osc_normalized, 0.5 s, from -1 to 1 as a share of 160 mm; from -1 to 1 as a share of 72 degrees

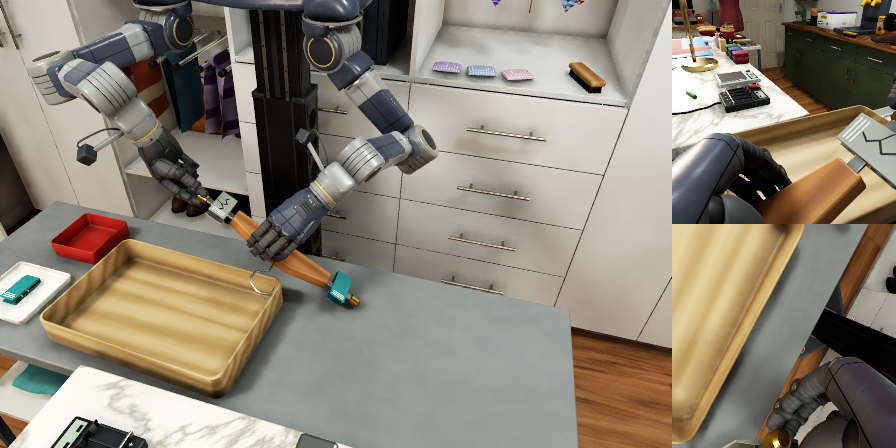R 482 79 217, -3 82 -57, -41 -53 -74, 14, tips 15 31 125, 24 60 125, 7 61 125, -10 40 66, -21 40 59. L 484 200 143, 2 -63 -77, -98 15 -14, 40, tips 15 -19 124, 21 -74 126, 4 -75 125, -12 -73 122, -28 -70 109. Base. Camera 1142 561 743, -75 -24 -61, -31 95 0

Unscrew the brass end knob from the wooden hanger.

[0.004, -0.002, -0.005, 0.015, -0.456, 0.316, 1.00, 0.004, 0.052, -0.017, -0.007, -0.032, -0.011, -0.006, -0.035, -0.018, 0.001, -0.001, -0.028, 0.003, 0.006, -0.029, 0.000, 0.000, 0.000, 0.000, 0.000, 0.000, 0.47, 0.000, 0.000, 0.000, 0.000, 0.000, 0.000, 0.000, 0.000, 0.000, 0.000, 0.000, 0.000, 0.006, 0.000, 0.001, 0.000, 0.000, 0.000]
